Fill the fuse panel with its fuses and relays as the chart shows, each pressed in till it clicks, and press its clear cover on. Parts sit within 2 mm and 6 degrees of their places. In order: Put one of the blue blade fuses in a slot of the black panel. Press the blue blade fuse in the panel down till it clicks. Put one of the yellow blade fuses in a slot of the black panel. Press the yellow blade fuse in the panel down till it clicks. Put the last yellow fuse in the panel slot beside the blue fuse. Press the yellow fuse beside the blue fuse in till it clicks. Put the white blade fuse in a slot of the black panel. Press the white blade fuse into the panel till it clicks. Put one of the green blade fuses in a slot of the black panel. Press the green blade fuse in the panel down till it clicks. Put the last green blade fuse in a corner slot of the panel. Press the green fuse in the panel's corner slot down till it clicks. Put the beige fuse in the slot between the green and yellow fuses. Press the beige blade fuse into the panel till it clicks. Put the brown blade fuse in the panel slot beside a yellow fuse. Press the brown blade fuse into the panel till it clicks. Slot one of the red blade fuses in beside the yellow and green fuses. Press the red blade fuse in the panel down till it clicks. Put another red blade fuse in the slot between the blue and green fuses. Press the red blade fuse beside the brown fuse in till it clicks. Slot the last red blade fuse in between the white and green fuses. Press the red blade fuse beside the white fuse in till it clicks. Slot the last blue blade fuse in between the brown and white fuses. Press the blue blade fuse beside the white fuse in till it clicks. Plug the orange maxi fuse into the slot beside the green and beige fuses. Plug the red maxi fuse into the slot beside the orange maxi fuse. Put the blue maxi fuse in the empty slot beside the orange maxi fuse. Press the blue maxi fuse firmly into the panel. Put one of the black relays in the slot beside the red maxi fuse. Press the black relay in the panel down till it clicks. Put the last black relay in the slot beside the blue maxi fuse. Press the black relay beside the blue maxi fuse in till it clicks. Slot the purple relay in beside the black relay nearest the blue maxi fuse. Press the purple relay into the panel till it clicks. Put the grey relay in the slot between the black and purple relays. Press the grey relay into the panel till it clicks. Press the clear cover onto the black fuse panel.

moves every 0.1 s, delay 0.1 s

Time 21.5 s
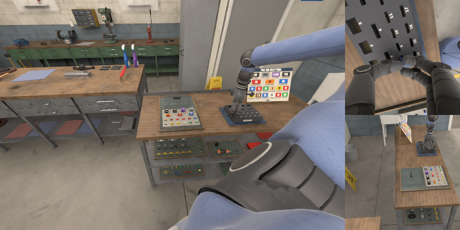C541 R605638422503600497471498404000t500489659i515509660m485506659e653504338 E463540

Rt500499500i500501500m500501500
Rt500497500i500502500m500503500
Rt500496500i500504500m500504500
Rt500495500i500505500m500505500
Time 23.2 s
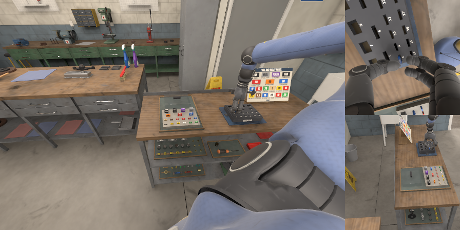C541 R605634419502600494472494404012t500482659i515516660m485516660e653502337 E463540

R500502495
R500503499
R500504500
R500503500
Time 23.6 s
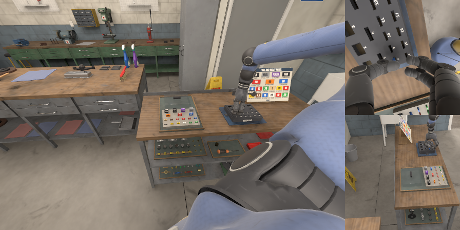C541 R606636417501600492472492404012t500482659i515516660m485516660e653502337 E463540

R500503499
R500504499
R500506499
R500507499
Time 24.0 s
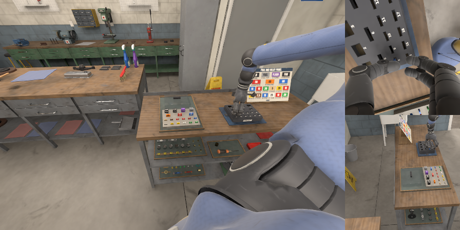C541 R606637417501600492472493404010t500484657i515516660m485516660e653503338 E463540

R500508498t500497503
R499509498t500496505
R499510498t500495506
R500512497t500494507
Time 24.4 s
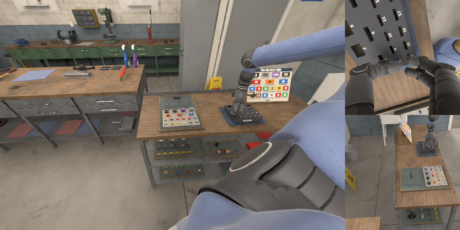C540 R606638418501600493472493404008t500486654i515516660m485516660e653504338 E463540

R500514496t500493508
R500511497t500492509
Rt500490510
Rt500489511
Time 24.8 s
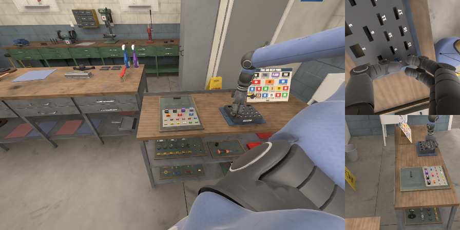C540 R606640419501600493472494404007t500486654i515516660m485516660e653504339 E463540

Rt500488512
R499509496t500487513
R499501496t500486513
R497492496t500486513
R487485496t500486511
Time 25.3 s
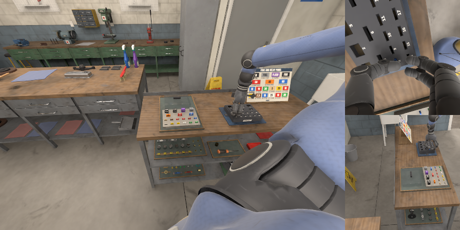C540 R606638418501600493472494404011t500483659i515516660m485516660e653504338 E463540

R474481495500500501500t500490506
R459485492501500501500t500500499
R451492489502500500500t500508493
R446498489502500500500t500510492
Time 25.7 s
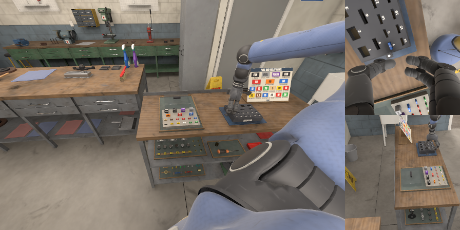C541 R590632414501600495472495404019t500475665i515516660m485516660e652505340 E463540

R445499490502500501500t500507494
R445499489503500501500
R447499489503500501500
R456499491
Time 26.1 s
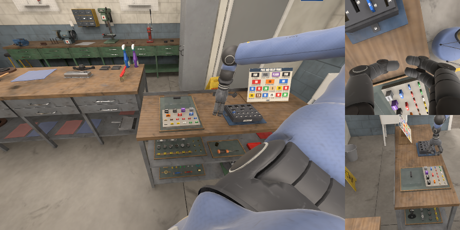C541 R567632410501600499472499404012t500481659i515516660m485516660e650516349 E463540

R467499494501500501500
R472499495e495529517
R473499494501500500500e495534518
R477499494501500500500e493518514
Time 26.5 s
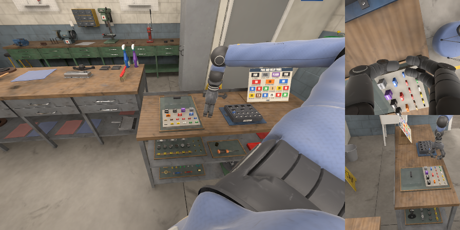C541 R554632408500600501472501404012t500481659i515516660m485516660e647529358 E463540

R480499496501500500500e490493510
R481498496e487478508
R481498496501500500500e486474507
R481498496502500501500e486475505
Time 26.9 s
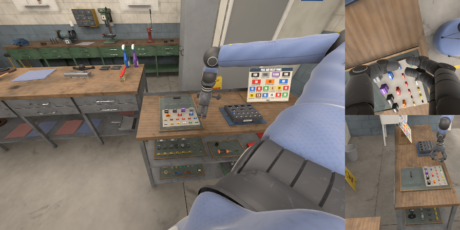C541 R546632406501600502472502404012t500481659i515516660m485516660e640519362 E463540

R482498496e485476505
R476498495501500501500e478469508
R467498493502500501500e470470513
R460498492
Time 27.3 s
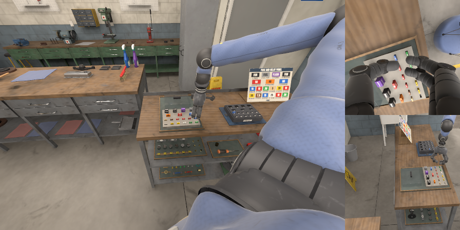C541 R537632405501600504472504404012t500481659i515516660m485516660e632508365 E463540

R455498492502500501500
R451498491503500501500
R448498489503500502500
R447499489503500502500
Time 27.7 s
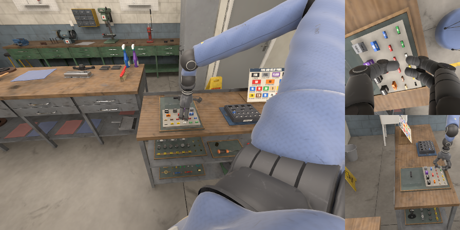C541 R517632401501600507472507404012t500481659i515516660m485516660e612495373 E463540

R452505491
R461512492502499501500
R476515495
R491516498
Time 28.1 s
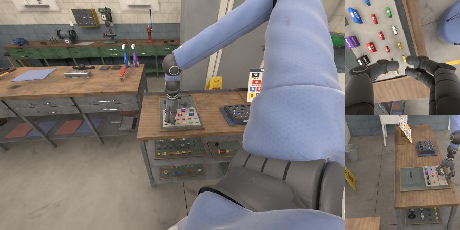C541 R498637397501599511472510404012t500482659i515516660m485516660e586488383 E463540

R499510500
hold
hold
hold
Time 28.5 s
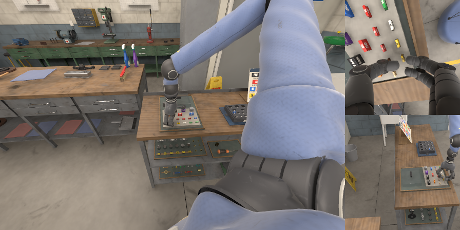C541 R497640397500599511472510404012t500482659i515516660m485516660e585490384 E463540

hold
hold
R500499499
hold
R500500498
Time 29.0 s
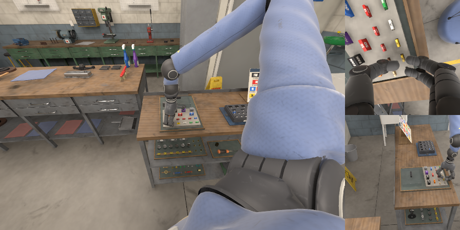C541 R497640397499599511472510404012t500481659i515516660m485516660e585490384 E463540

R500503499500501500500
R499506500
R499508500
R500508498
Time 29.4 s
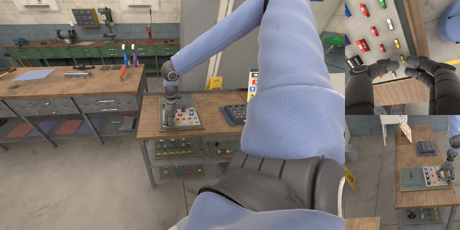C541 R497643398500599510471510405012t500481659i515516660m485516660e584492385 E463540

R500505497
R500502497
R500500497
hold
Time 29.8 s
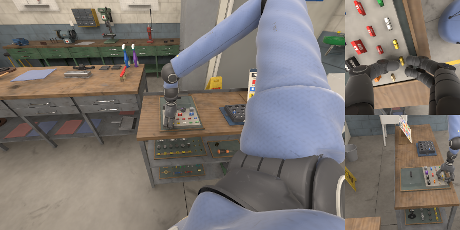C541 R497645397500599511471510405012t500481659i515516660m485516660e583493386 E463540

hold
Rt500505500i500495500m500495501
hold
Ri500495499m500495500
Rt500504500i500494500m500494500
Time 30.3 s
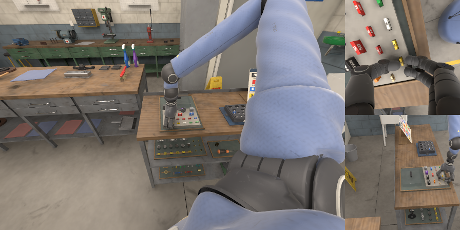C541 R497645397500599511471510405004t500486659i515513660m485512661e583493386 E463540

Rt500504500i500495500
Rt500504499i500496500m500496500
Rt500500499i500500499m500499499
Rt500502497i500499498m500499498
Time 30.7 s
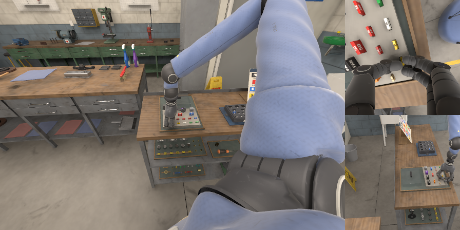C541 R497645397500599511471510405000t500488660i515509661m485507660e583493386 E463540

Rt500503497i500497498m500498498
hold
hold
R500492497
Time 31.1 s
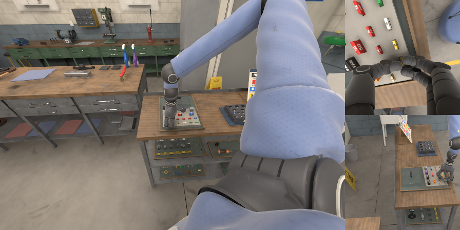C541 R497645397500599511471510405000t500488658i515509660m485506659e583493386 E463540

R500484497
R500474497
R503469499t500502500i500497499e519492489
R514473501t500501500i500498499m500501501
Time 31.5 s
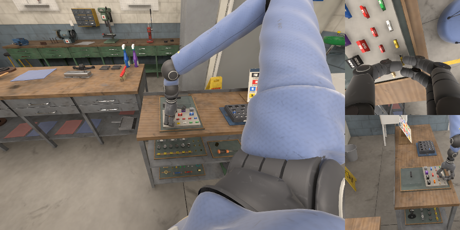C541 R498639396499599511471510405000t500489658i515509660m485506659e586489383 E463540

R526483504499500500500
R538491506i500497499
R546496508499501499500t500502499i500497498
R551498509499501499500
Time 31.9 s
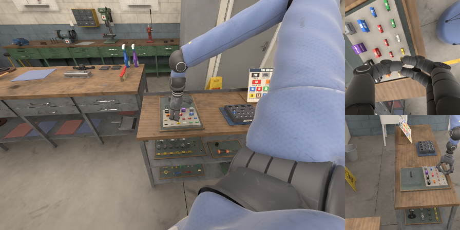C541 R511631399499600509471509405000t500489659i515509661m485506659e608493375 E463540

R551499509499500499500m500499500
R546499507499500499500
R541498506t500503498i500496498m500499499
R537498506499500498500e535529484
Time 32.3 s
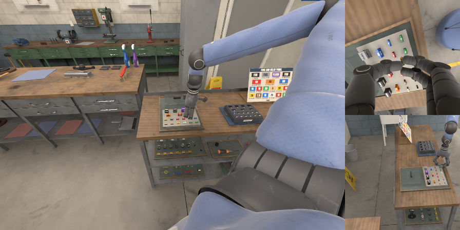C541 R531631403498600507471506404000t500489659i515509660m485506659e629505366 E463540

R534499506m500499499e531528485
R531499505499501499500i500495498e523515484
R530498504e514494482
R535498505499500498500t500502499i500496498e508471478
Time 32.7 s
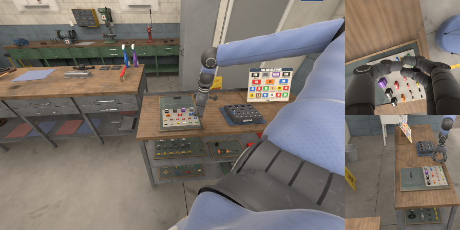C541 R543632406498600505471505404000t500489659i515509661m485505658e639512360 E463540

R542498506t500501500i500497498m500501501e502458474
R547497507499500499500e505466472
R551497508t500502499e510480473
R553498509499501500500t500502499e512487475
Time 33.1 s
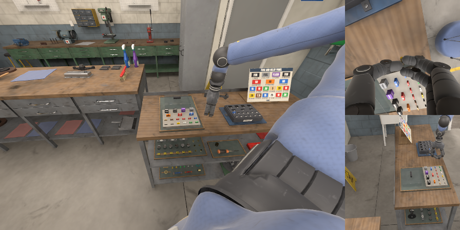C541 R564631410500600503471503404000t500488659i515509660m485505659e643496346 E463540

R554498510499501499500
R552498509499500499500
R551497508499500499500i500497498
R552498507498500499500
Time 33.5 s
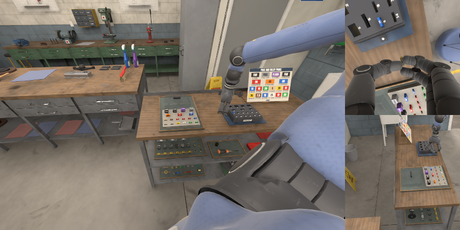C541 R586632415499600501471501404000t500488659i515509660m485506659e646491337 E463540

R552498508
R552498509499500499500
R552498508499500499500
R552498508499500499500
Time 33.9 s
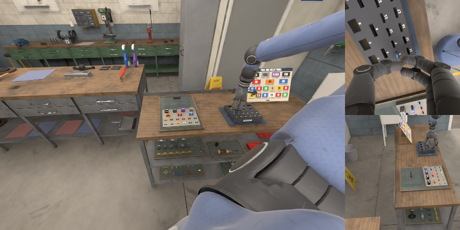C541 R609632419500600498471498404000t500488659i515509660m485506659e647487332 E463540

R552498508499500499500
R549498508499500499500
R541500507
R530504504499500499500
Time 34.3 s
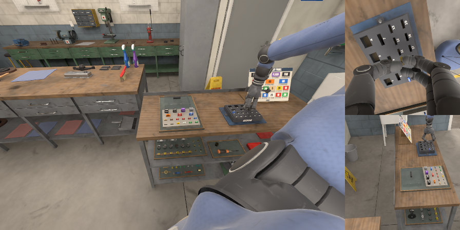C541 R631632424500600496471497404000t500488659i515509660m485506659e647487332 E463540

R517509502
R507510500
hold
hold
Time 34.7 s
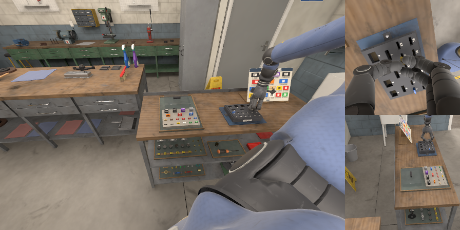C541 R638635425500600495471495404000t500488659i515509660m485506659e647489333 E463540

hold
hold
hold
R500499499t500503498i500496498m500499499
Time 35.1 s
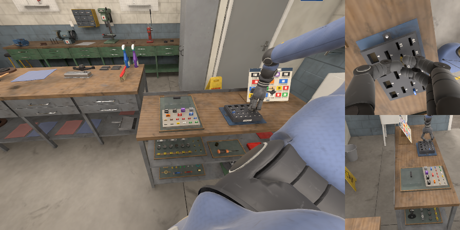C541 R638635425501600496471496404000t500488659i515509660m485506659e647489333 E463540

hold
Rt500504498
Rm500499500
hold
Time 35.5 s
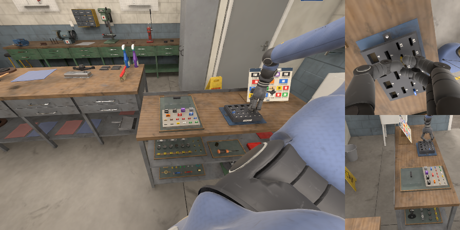C541 R638636425501600496471496404000t500489659i515509660m485505659e647489333 E463540

R500498499501500500500
R500499498504500500500
R500500497507500499500
R500501497
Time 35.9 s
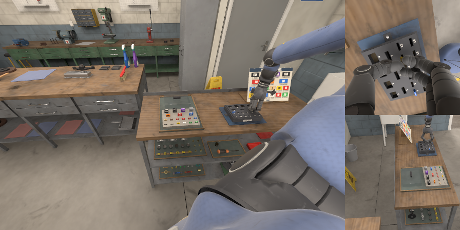C541 R638636425501600501471501404000t500489659i515509660m485505659e649488330 E463540

R499502498502500500500
R499502499
R500502499
R500501499
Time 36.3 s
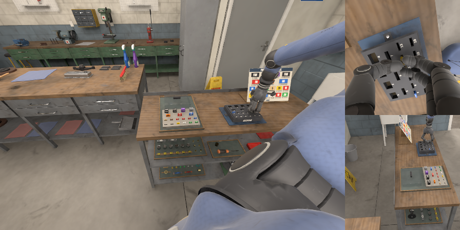C541 R638638425501600502471503404000t500489659i515509660m485505659e650489330 E463540

R500500498
R500500498
hold
Rt500504497i500494497m500499499
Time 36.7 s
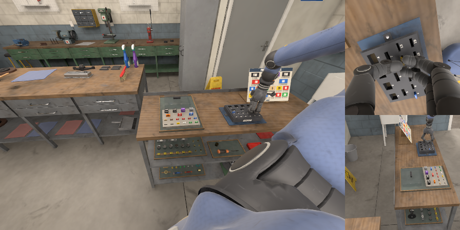C541 R638638425501600502471503404000t500489659i515509660m485505659e650489330 E463540

Rt500505497m500498499
Rt500504497i500495497
Rt500501499i500498499m500499500
Rt500499500i500501500m500502500
Rt500498500i500502500m500503500
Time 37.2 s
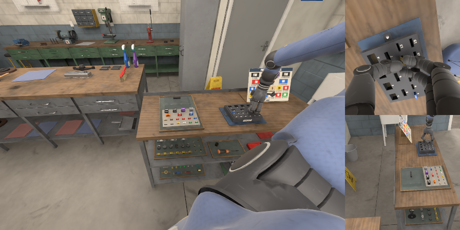C541 R638638425501600502471503404000t500488659i515509660m485504658e650489330 E463540

Rt500496500i500504500m500505500
Rt500495500i500505500m500505501
Rt500495500i500506500m500509501
Rm500508501
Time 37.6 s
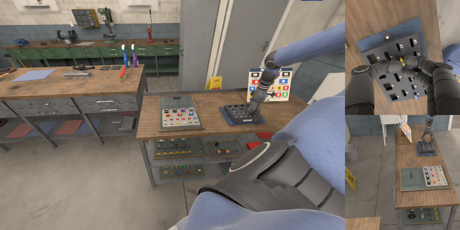C541 R638638425501600502471503404006t500484659i515514660m485510659e650489330 E463540

hold
Rm500503501
hold
hold
R499493499m500501500
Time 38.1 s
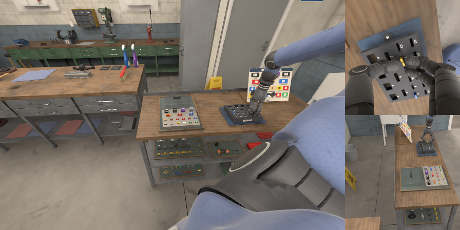C541 R638638425501600502471503404012t500482659i515516660m485516660e650489330 E463540

R499488498
R500489497497500500500
R500493494494500500500
R500496490493499501500
